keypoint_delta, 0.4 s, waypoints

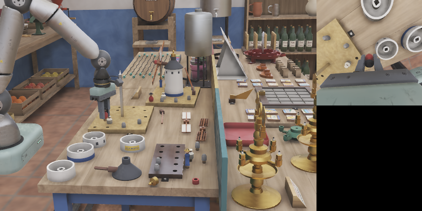R -230 546 1597, 0 100 0, -50 0 -87, 23. Base. Camera 647, -1 31 95, 100 3 0

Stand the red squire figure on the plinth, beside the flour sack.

R452530565486499483513499521 B500500500
